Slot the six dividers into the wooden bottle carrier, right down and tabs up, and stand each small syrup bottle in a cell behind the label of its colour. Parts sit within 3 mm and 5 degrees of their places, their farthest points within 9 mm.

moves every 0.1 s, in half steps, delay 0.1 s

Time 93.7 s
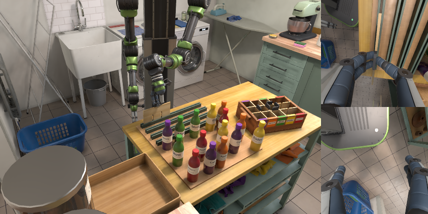C534 R459793633502600491516491402126t500425646i512574647m488574647e455663667 L505686527495600507554508417000t500509644i512493646m488493646e540652610

L521350490500496498500
L539358480502492500500
L558370468502488500500
L586394456502482500500
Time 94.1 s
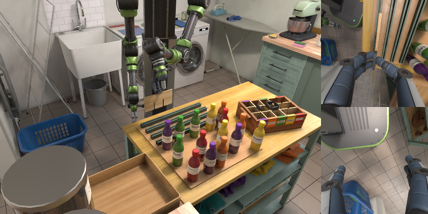C534 R459793633502600491516491402126t500425646i512574647m488574647e455663667 L507664525496600506556508418000t500509644i512493646m488493646e538646603

L606416448500478500500
L625444446500474500500
L635464446500472500500
L644480452500472500500
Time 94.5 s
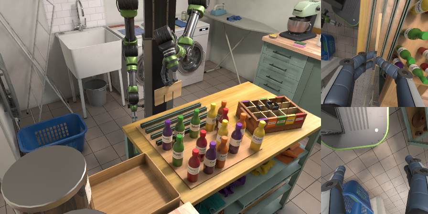C534 R459793633502600491516491402126t500425646i512574647m488574647e455663667 L522649517494600506564509424000t500509644i512493646m488493646e541640594

L649488457500472500500
L650494462500472500500
L651498464500470500500
L653498468500470500500
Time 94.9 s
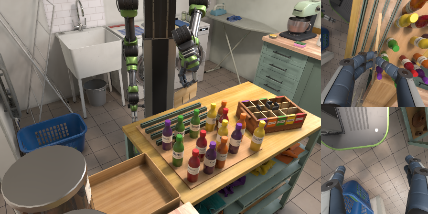C534 R459793633502600491516491402126t500425646i512574647m488574647e455663667 L544647510493600506575509435000t500509644i512493646m488493646e551637588

L651498474500470500500
L653498483498472500500
L653498493498472500500
L656498500498472500500
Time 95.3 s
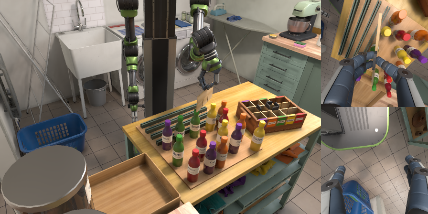C534 R459793633502600491516491402126t500425646i512574647m488574647e455663667 L567647505492600505585510448000t500509644i512493646m488493646e562635584

L655498504500472500500
L654498506500472500500
L654498508500472500500
L654498516500472500500
